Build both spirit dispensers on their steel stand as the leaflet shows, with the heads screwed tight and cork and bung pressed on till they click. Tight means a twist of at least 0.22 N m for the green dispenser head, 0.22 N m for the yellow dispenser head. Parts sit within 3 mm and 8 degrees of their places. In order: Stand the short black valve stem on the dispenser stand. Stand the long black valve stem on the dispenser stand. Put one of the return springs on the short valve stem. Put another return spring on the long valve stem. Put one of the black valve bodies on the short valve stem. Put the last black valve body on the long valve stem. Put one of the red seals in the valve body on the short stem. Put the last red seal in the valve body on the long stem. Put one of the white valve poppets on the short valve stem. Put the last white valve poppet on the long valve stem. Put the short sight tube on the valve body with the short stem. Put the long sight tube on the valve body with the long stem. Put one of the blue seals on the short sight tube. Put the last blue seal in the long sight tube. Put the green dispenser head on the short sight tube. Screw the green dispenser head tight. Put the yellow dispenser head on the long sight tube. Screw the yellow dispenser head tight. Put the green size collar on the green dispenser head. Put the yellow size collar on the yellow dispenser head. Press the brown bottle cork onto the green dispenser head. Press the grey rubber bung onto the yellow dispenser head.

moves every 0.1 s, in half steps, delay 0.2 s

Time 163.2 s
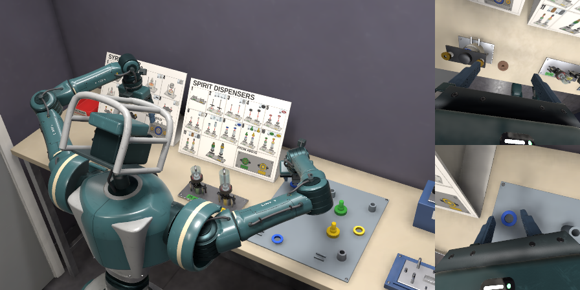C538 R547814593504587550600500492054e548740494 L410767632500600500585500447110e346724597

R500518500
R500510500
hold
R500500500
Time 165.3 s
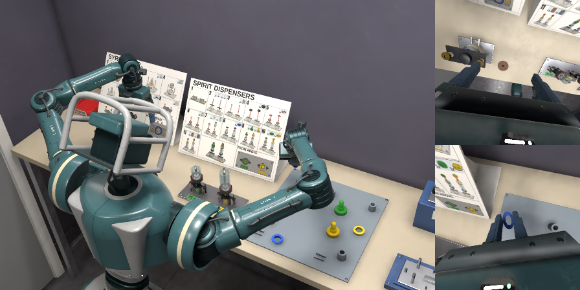C538 R546791594505586550600500491022e547732492 L410767632500600500585500447110e346724597

R412454491
R400478488500502500500e486464509
R394492487e482464517
R393500485500502500500
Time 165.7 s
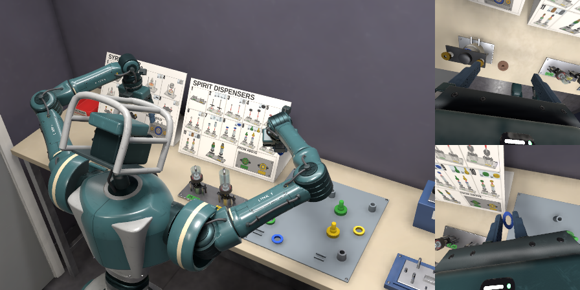C538 R531777591506586550599500489022e545723491 L410767632500600500585500447110e346724597

R393502485
R394502487500502502500
R394502487
R393504487500502500500e460470547
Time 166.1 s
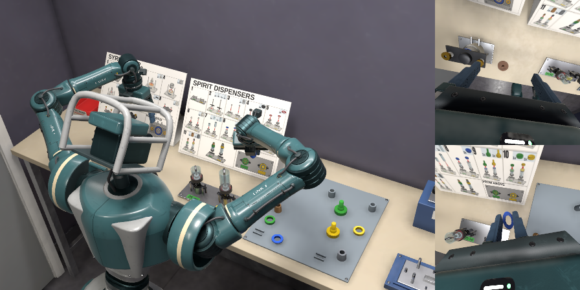C538 R507777588507586550599499487022e541716495 L410767632500600500585500447110e345724597

R393508485e453470552
R395512485500502500500e448476555
R396514488500502502500e444482558
R398518488500502502500
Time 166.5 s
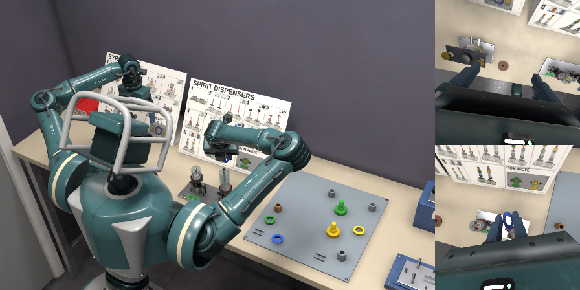C538 R484779585508586550599499486022e533711506 L410767632499600500585500447110e345724597

R405520487
R427516489500502500500
R454510493
R478506498
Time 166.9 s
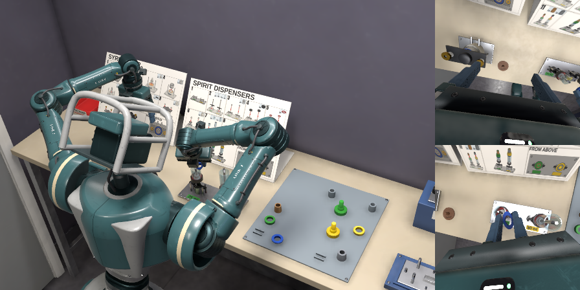C538 R462783582508586550599500484022e520708518 L410767632500600500585500447110e345724597

hold
R500500500
hold
R502500502
R505500515
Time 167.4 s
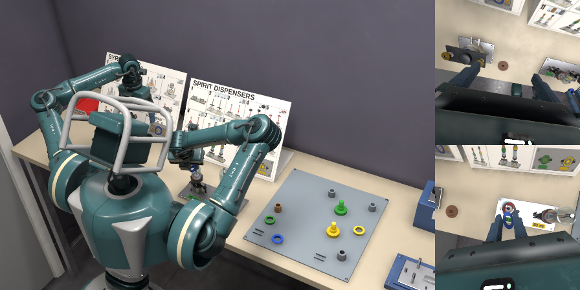C538 R458784582509586549599500483022e515708522 L410767632500600500585500447110e345724597

R509502526
R509506528
R507510526498500498500
R505514517
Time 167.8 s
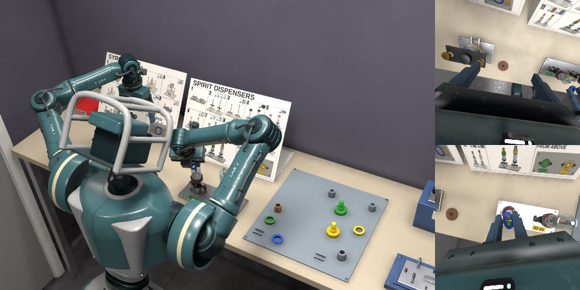C538 R459784586509587549599500483022e515709523 L410767632500600500585500447110e345724597

R502518509
R502518502e495504505
R500518500
R500514500
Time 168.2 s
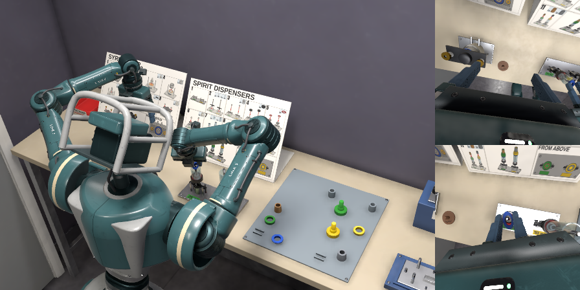C538 R460788589509587549599499483022e515711525 L410767632500600500585500447110e345724597

R500514500
hold
hold
hold
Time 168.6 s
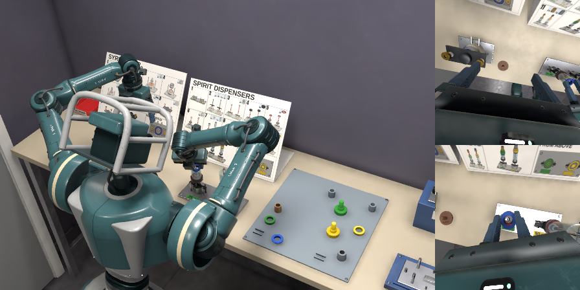C538 R460790589510587549599499483030e514712526 L410766632500600500585500447110e345724597

hold
R498506500500500502516
hold
hold
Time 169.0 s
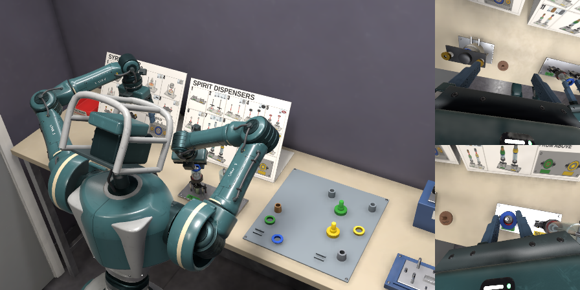C538 R460790589510586549599498483035e514712526 L410767632500600500585500447110e345724597

hold
hold
hold
hold
R500486490
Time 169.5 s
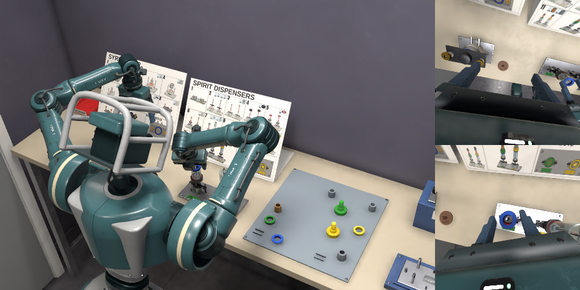C538 R460791589509587549599499483050e514712526 L410767632500600500585500447110e345724597

R498472477
R499464453500498500500
R503464431500496500500
R532470429500488500500e550474434
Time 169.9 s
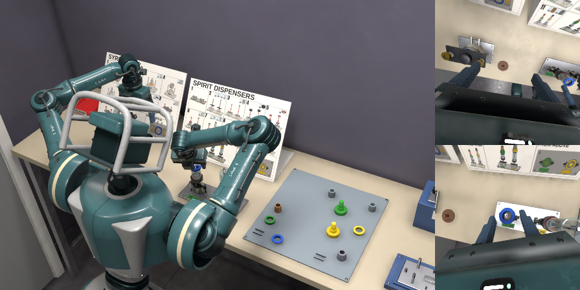C538 R460787585509587549599499483050e515711524 L410767632500600500585500447110e345724597

R562476435500478502500e577490409
R578480436500474502500
R584482437498474502503
R584486437498474500500
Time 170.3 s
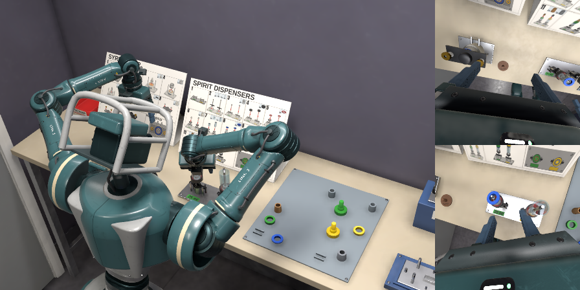C538 R469780570503586550600500495050e526706510 L410767632500600500585500447110e345724597

R585490440500474500500
R586496438500472500500e551558357
R586504438498472500500e536566360
R581522441498472500500e521576374
